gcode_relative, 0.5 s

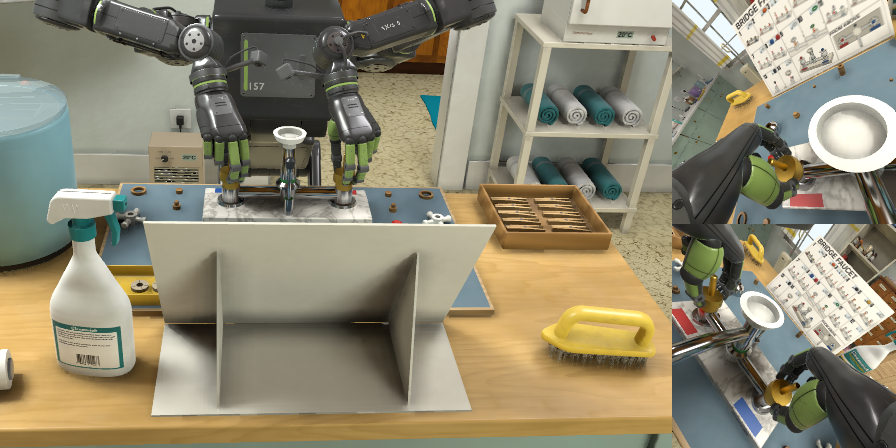R 492 -96 99, 0 0 -100, 93 36 0, 30, tips 14 24 124, 24 70 125, 6 69 125, -10 40 63, -21 40 56. L 492 107 98, 0 0 -100, -93 -36 0, 30, tips 16 -24 124, 24 -69 125, 6 -70 125, -10 -40 63, -21 -39 57. Base. Camera 1774 -72 744, -86 11 -50, 9 99 7

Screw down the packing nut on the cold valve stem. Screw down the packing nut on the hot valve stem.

T1 G91 G1 X1.1 Y0.6 Z-0.2 A0.2 B0.2 C-49.9 S15.6
T1 M100 (thumb) 0.0 -5.6 4.0
T1 M100 (index) -0.2 3.2 1.9
T1 M100 (middle) -0.2 2.7 1.2
T1 M100 (ring) 0.2 0.6 -3.8
T1 M100 (little) -0.6 0.7 -3.5
T2 G91 G1 X0.0 Y0.6 Z0.8 A0.3 B-0.3 C-50.1 S15.1
T2 M100 (thumb) -1.0 -0.3 0.7
T2 M100 (ring) 0.2 -0.7 -4.1
T2 M100 (little) -0.8 -1.1 -3.0
